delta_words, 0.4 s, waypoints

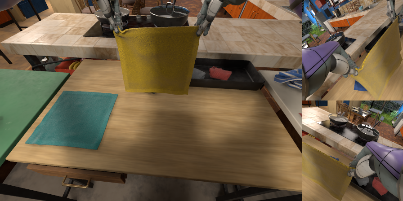R 153 170 450, -30 95 2, -9 -5 99, 0, tips 15 40 125, 23 52 126, 5 51 126, -13 47 122. L -112 170 471, 20 98 4, -54 15 -83, 0, tips 15 -41 126, 21 -54 127, 4 -51 127, -13 -47 122. Base. Head 0 49. Camera 1307, 0 75 66, 100 0 0

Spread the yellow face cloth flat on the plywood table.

R right 0t503526489i497485494m500493497r500500500 L right 0t503471489i499516494m501510495 B500500500 E500500
